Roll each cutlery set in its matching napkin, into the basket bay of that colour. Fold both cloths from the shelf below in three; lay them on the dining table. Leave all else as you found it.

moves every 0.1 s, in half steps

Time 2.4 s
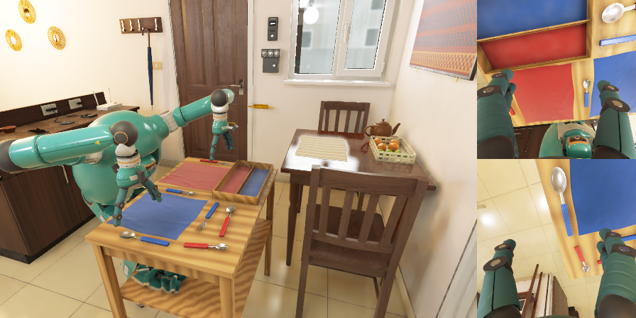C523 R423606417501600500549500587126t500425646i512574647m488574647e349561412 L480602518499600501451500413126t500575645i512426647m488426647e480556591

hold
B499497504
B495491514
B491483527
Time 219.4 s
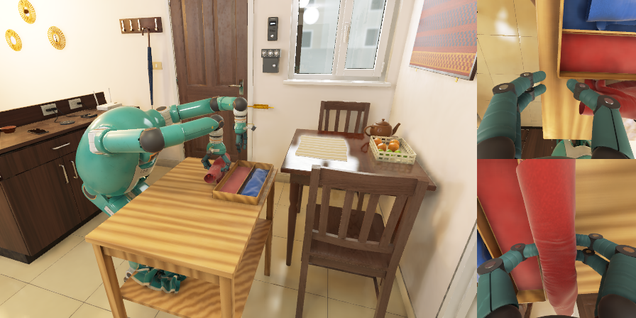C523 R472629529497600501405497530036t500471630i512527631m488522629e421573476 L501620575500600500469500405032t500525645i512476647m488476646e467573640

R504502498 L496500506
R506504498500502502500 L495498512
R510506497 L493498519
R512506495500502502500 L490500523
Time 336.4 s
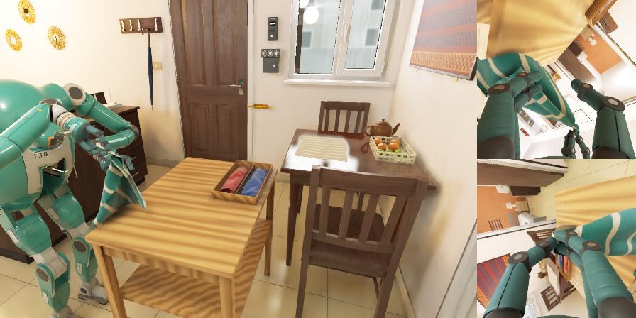C523 R388571455581553474450585516000t500493646i512505648m488507648e327566400 L381616493579532447557430543045t500531645i512470646m488470647e348602597

R518452505e519462509 L506488494473504512500e497490518
R518452505e516446503 L506488494473504512500e493494519
R518452503e514436499 L506488496473504512500e489496519
R516454503e510436499 L506490496471504512500e487498519
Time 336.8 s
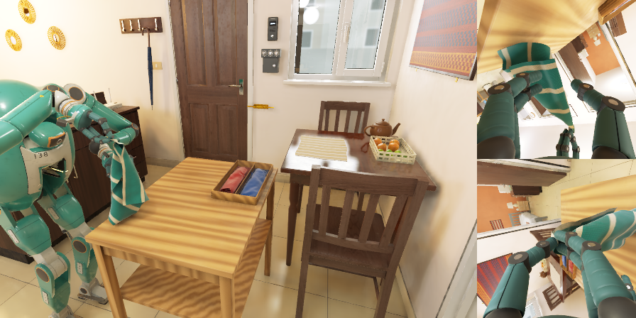C523 R392561455581553474450585516000t500493646i512505648m488507648e331555401 L382613491574526439564447555045t500531645i512470646m488470647e346601601

R514450505502500500500e508436499 L506490496471504512500
R514450505e504436502 L506490496473504512500
R514452503e502438502 L504492498473504512500
R514450503e500438502 L504492498471504510500
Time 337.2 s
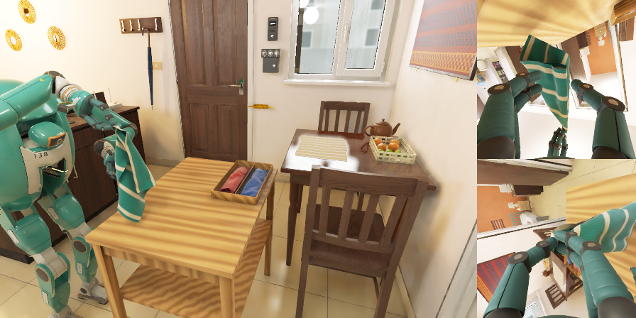C523 R395549456581553474450585517000t500493646i512505648m488507648e332541401 L384611490570519432570466563045t500531645i512470646m488470647e343601605

R514452503e498440504 L504494498471504510500
R514450503e496442506 L502492496471504510500
R512450501e497452508 L502492496471502510500
R510452503e497454508 L502496498473502510500
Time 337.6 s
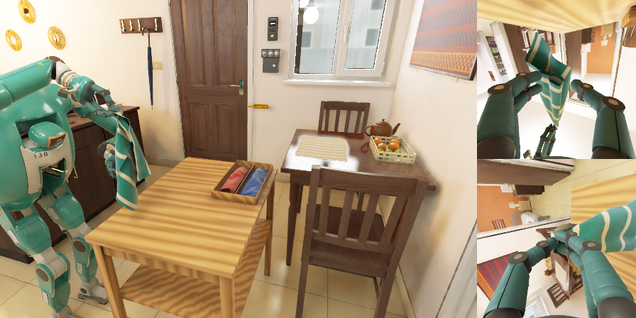C523 R398538457581553474450585517000t500493646i512505648m488507648e332529402 L384609490568508427573486567045t500531645i512470646m488470647e336605606

R510454503e495450508 L502496498475502508500
R508462503e495462508 L500498500478502506500
R506472502 L500498500484500503500
R504482500 L500498500490500503500
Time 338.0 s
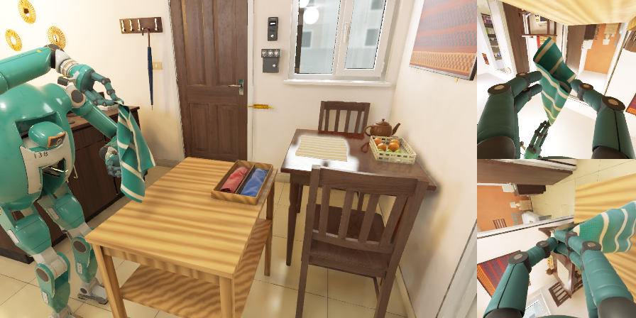C523 R400531458581553474450585517000t500493646i512505648m488507648e331521404 L384608489567500426574499567045t500531645i512470646m488470647e328610605

L500502500
R500498500
hold
hold
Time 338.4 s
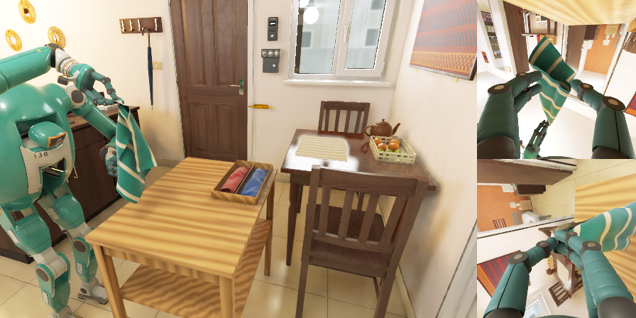C523 R400531458581553475450585517000t500493646i512505648m488507648e331520404 L384609489567500426574500567045t500531645i512470646m488470647e327610605

hold
hold
hold
hold
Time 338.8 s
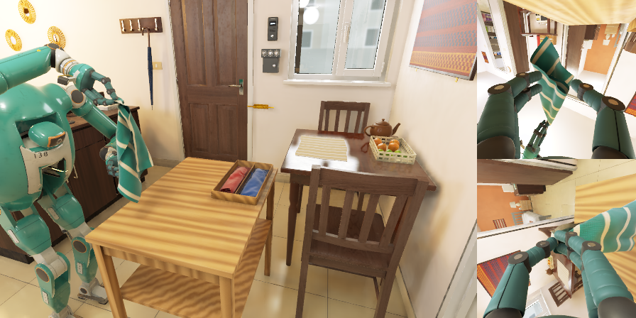C523 R400531458581553475450585517000t500493646i512505648m488507648e331521404 L384608489567500426574500567045t500531645i512470646m488470647e327610605

hold
hold
hold
hold
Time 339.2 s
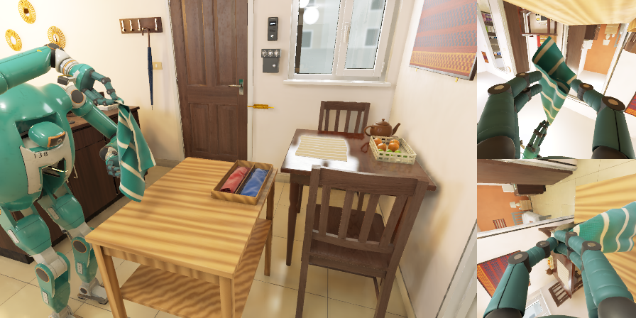C523 R400531458581553475450585517000t500493646i512505648m488507648e331521404 L384608489567500426574500567045t500531645i512470646m488470647e327610605

hold
hold
hold
hold
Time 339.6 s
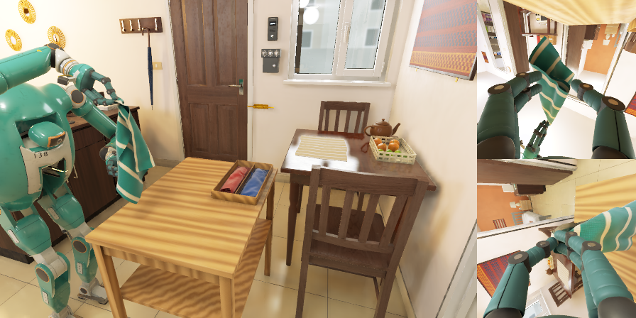C523 R400531458581553474450585517000t500493646i512505648m488507648e331521404 L384608489567500426574500567045t500531645i512470646m488470647e327610605

hold
hold
hold
hold
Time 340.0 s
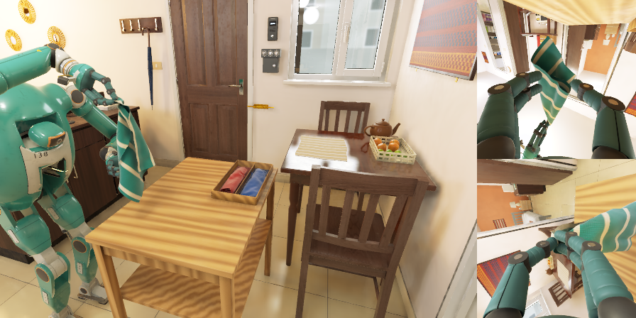C523 R400531458581553474450585517000t500493646i512505648m488507648e331521404 L384608489567500426574500567045t500531645i512470646m488470647e327610605

hold
hold
hold
hold
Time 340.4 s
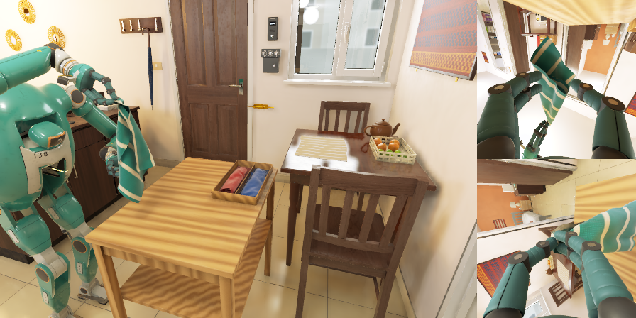C523 R400531458581553475450585517000t500493646i512505648m488507648e331521404 L384608489567500426574500567045t500531645i512470646m488470647e327610605

hold
hold
hold
hold
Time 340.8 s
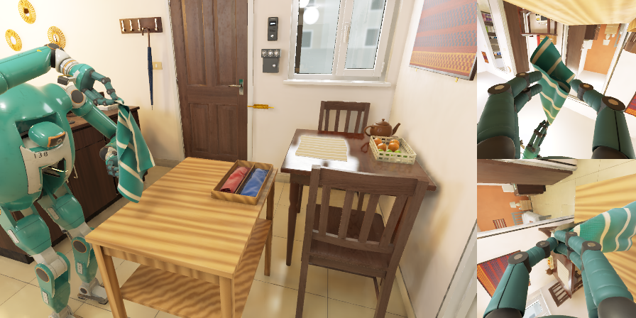C523 R400531458581553475450585517000t500493646i512505648m488507648e331521404 L384608489567500426574500567045t500531645i512470646m488470647e327610605

hold
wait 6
L502496502500502500500t500506500i500494500m500494500
L504492504500504500500t500510500i500490500m500490500
L508486505500506500500
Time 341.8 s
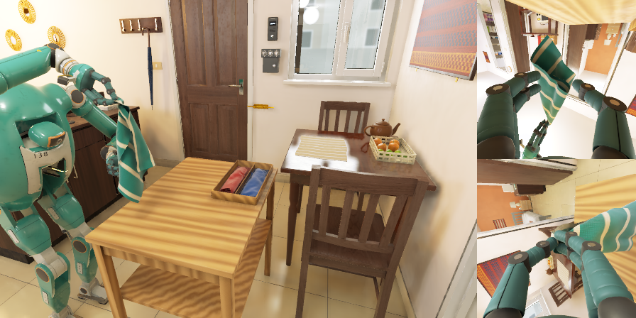C523 R400531458581553475450585517000t500493646i512505648m488507648e331521404 L385608490566500425575500566053t500536645i512466647m488466647e328609606

L511482507502510498500
L515474509502514498500i500497500
L517472511502516498500
L517470509502516496500
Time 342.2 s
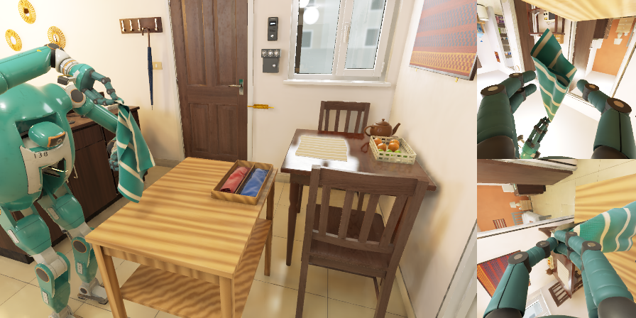C523 R400531458581553475450585517000t500493646i512505648m488507648e331521404 L387602492558500419581498558064t500541645i512460647m488460647e334602611

L519470507502516496500
L518470505502516498500
L520472502502516498500
L522472500502516496500
